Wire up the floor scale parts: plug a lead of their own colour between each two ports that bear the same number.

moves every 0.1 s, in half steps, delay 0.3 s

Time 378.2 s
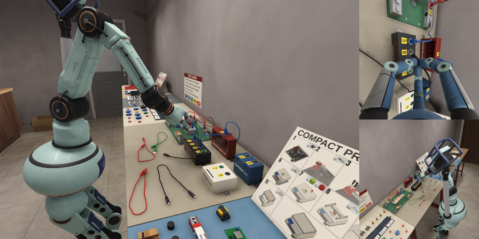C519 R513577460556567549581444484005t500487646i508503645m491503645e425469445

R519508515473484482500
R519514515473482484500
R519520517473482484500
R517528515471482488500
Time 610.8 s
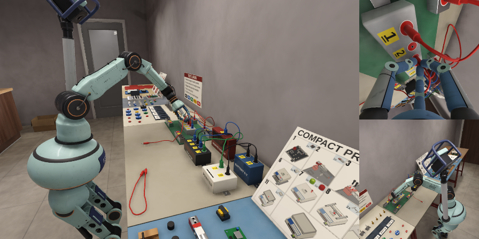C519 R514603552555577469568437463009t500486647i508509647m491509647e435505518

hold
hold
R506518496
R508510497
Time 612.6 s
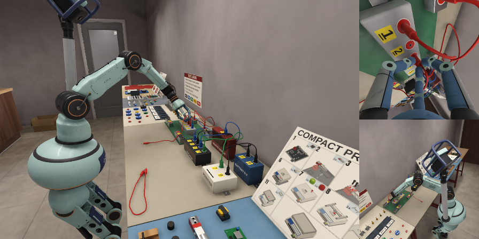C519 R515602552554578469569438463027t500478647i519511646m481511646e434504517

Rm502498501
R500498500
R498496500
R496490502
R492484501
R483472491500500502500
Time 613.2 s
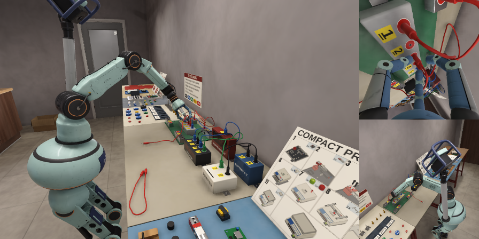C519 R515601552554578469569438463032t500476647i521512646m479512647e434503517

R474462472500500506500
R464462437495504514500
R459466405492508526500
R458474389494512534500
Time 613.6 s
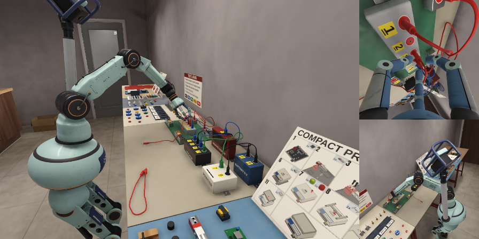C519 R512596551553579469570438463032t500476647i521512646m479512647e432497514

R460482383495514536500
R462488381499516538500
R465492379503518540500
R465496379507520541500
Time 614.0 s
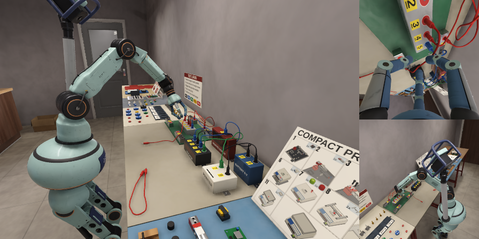C519 R501590527532587462579453460032t500476647i521512646m479512647e430485501

R465498377509524539500
R467502377515526537500
R467504377521528538500
R467504379526530534500
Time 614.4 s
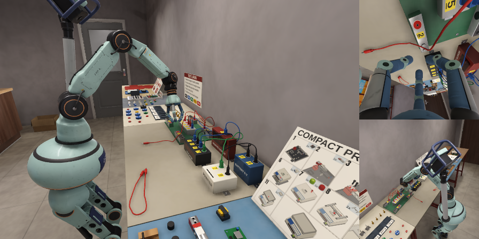C519 R493589504504593464583476449032t500476647i521512646m479512647e431479487

R466508381528532530500
R466510381532534524500
R466512383535536519500
R466512387535538515500
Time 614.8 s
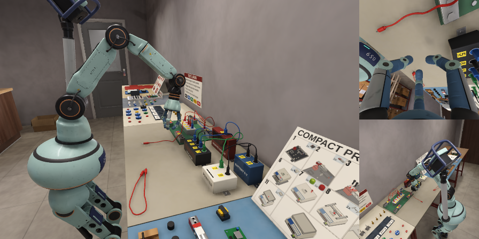C519 R485589478474595483572508431032t500476647i521512646m479512647e434478471

R466514391533538508500
R466516393534540504500
R465520395534540500500
R467522397532540496500
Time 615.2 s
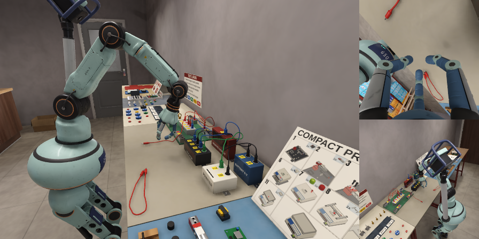C519 R478592454462591518548537420032t500476647i521512646m479512647e437479452

R465526399531540492500
R463536399529542490500
R465546405525540490500
R475548434516526495500
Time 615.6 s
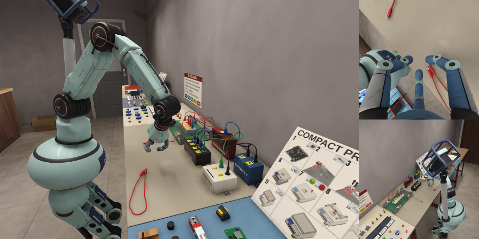C519 R471596432474582552524557422032t500476647i521512646m479512647e436484431

R484542467508512503500
R495524492
R500508500
hold
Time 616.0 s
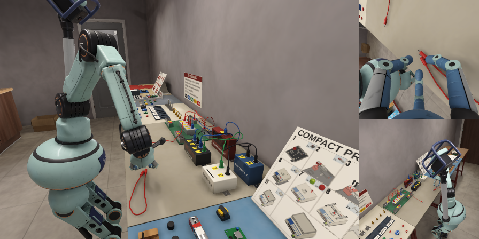C519 R465605415493572569509569428032t500476647i521512646m479512647e435493413

hold
hold
R492494495500508500500
R485490489498516498500
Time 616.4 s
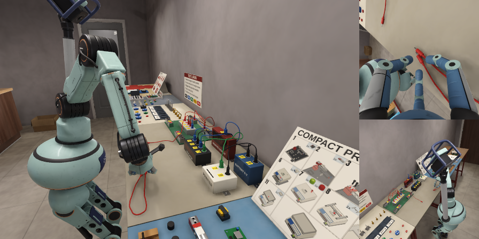C519 R465607414493572569508569428032t500476647i521512646m479512647e435494413

R475492484498526498500
R471498484500532500500
R477504486502526500500
R485510491502516502500
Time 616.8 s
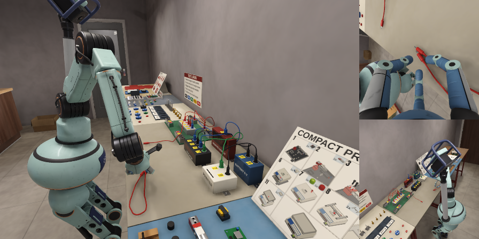C519 R462606412502573569500569427032t500476647i521512646m479512647e431491412

hold
R498502500500502500500
hold
hold
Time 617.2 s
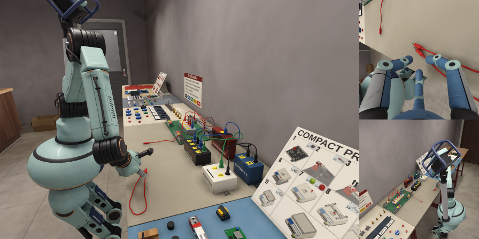C519 R459607410510572569489569429032t500476647i521512646m479512647e428490409

hold
R503510508t500506499i497498500m504498500
R505520516
R505524518t500506500i496498501m504498500
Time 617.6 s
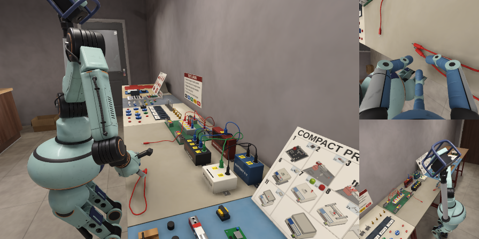C519 R459607410511572569489569429031t500477647i521512646m479512647e428490409

R503524518i496498500m504497500
R501528510i496498500
R502530506t500503498i496498498m504498498
R501522510t500509496i490494495m510494495
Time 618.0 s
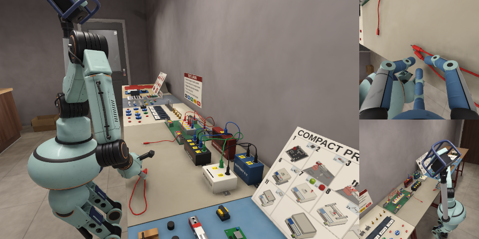C519 R460613414511572569489569429020t500483647i517510647m484509647e430492409

R503512518t500499500i499499500m501500500
R503506516t500497502
R501506510
R500508504m498501501
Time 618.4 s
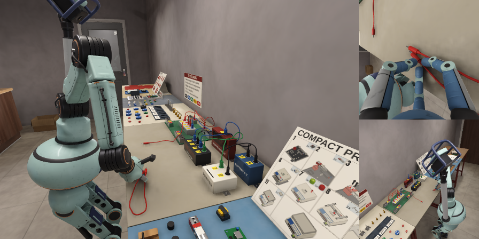C519 R460617416511572569489569429007t500489644i510506644m490505644e432495408

Ri501502501m498502501
R500506502i501503502
Ri501504502m497504502
hold
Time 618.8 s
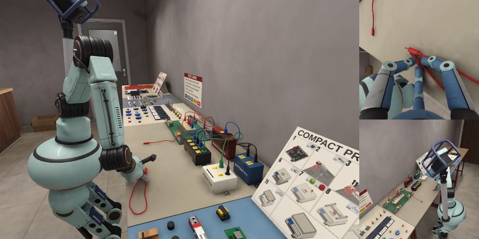C519 R460617417511572569489569429012t500484647i513505645m488505645e433495409

Ri502506503m496505503
Rt500503499i491497498m509497497
Rt500503500i489497495m511497496
Rt500502500i490498496m509497497
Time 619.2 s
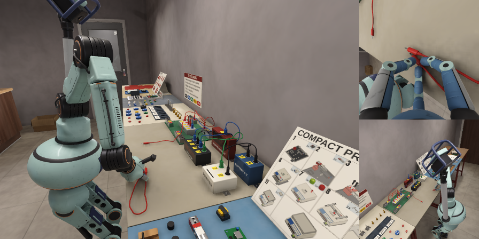C519 R460617417511572568489569429012t500484647i512505645m488505645e433495409

Ri493501497m506500498
hold
Rt500501500
Rt500502499i494501498m505501499
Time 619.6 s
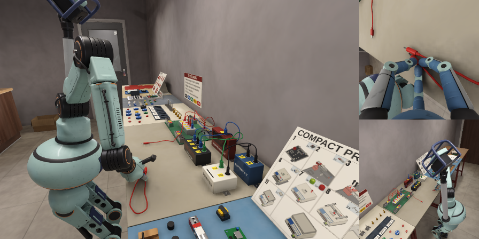C519 R460618418511572569489569429005t500486647i509503645m491503644e433495409

hold
hold
hold
R500490500
R500476500
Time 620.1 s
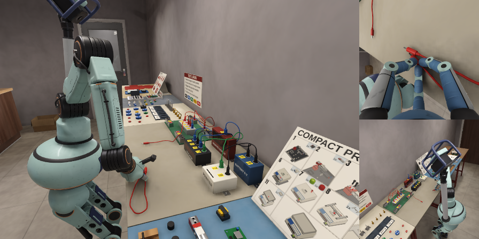C519 R460618418511572569489569429005t500487647i509503645m492503645e433495409

R500452500t500499501m506499498
R500436500i492499497m507498497
R500456500i491498496m508498496
Rm509497496
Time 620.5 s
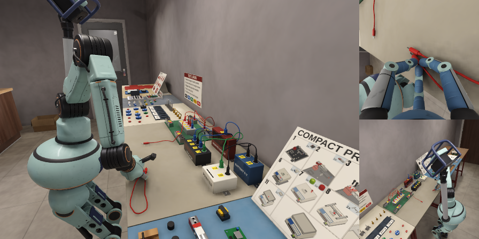C519 R460614418511572569489569429005t500488646i509504645m491504645e431491411

hold
Ri490498496
R500496502
R500478506496498498500
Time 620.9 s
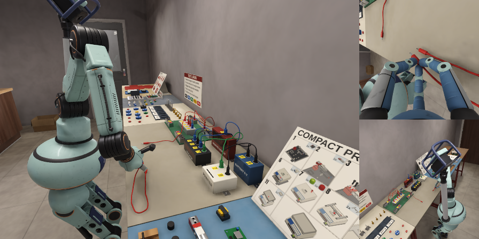C519 R460607418511572568489569429005t500486647i509503645m492504645e429488413

R499456514494496496500
R499438538490490495500
R502432560488482499500
R503442572488474503500
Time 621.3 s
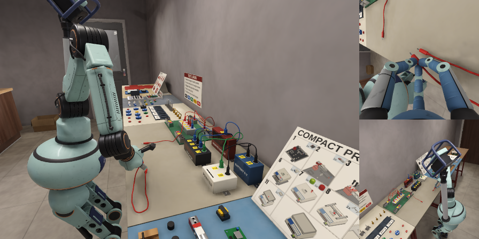C519 R460603419511573567491568427005t500486647i508503646m491503646e427483417

R503456574487470507500
R505468571487468507500
R505474569487468507500
R505480565485470509500
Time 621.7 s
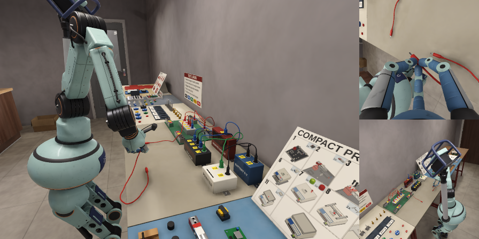C519 R460590432501579561502561421005t500486647i508503646m491503646e422472435

R505484565485470507500
R508486563486468505500
R508486559486470505500
R508488559484470503500
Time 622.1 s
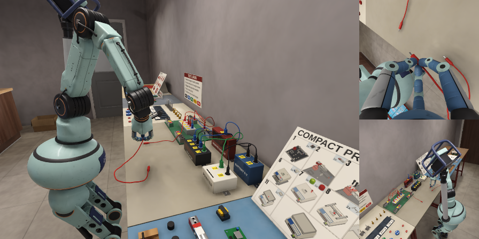C519 R460585447482585550518552417005t500486647i508503646m491503646e420468447

R506490561484470501500
R506490563484470501500
R508490561482470499500
R508492561482472497500
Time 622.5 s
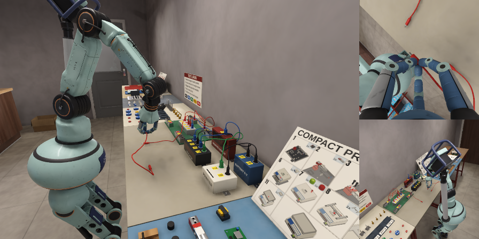C519 R461583460470590533537543417005t500486647i508503646m491503646e419467457

R508494563482472497500
R507494565482472495500
R509494565482472493500
R509494567483472489500
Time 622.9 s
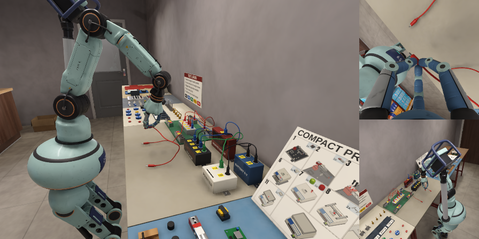C519 R462581473466593512556531423005t500486647i508503646m491503646e418466465

R509494567483474487500
R511494569483474487500
R511496571483474485500
R513498573483476481500
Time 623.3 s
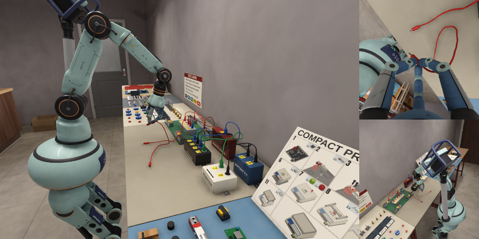C519 R464580487472596492573516433005t500486647i508503646m491503646e416467472

R515496575483478479500
R519496578486480477500
R520498580488480475500
R525498578490482473500
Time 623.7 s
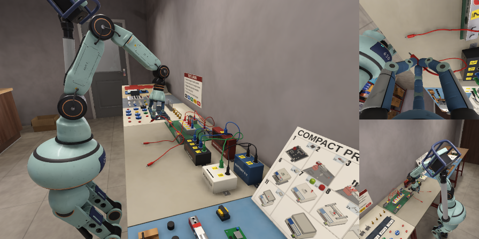C519 R468579504490596472586494449005t500486647i508503646m491503646e416468481

R530500580492484469500
R536500583494486468500
R540500583496488468500
R546502582498490466500
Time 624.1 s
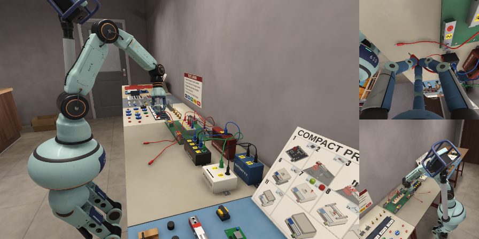C519 R473578519511593464589475461004t500486647i508502645m491503646e416472491

R552504580501492464500
R561508579502496466500
R567512575506498466500
R573518569506500468500
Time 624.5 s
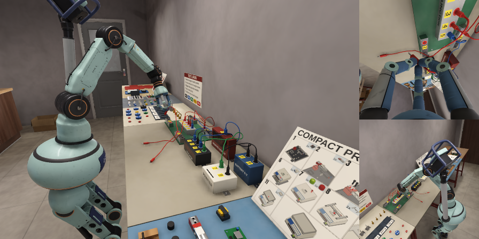C519 R483578537536586464582452469004t500486647i508502645m491503646e418478503

R576524566508502472500
R576542556508502478500
R569554541505502484500
R546554523503502492500
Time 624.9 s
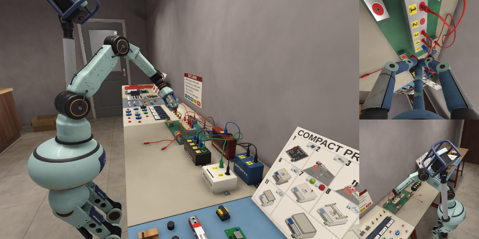C519 R499581554556576466569435468004t500486647i508502645m491503646e423491514

R522544508500502498500
R508524499
hold
hold
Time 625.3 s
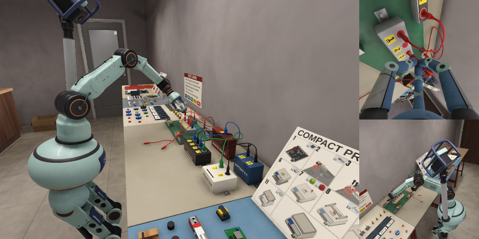C519 R511591562562572467562430464004t500486647i508502645m491503646e429504522

hold
hold
R498514500493500491500
R496528500487498485500
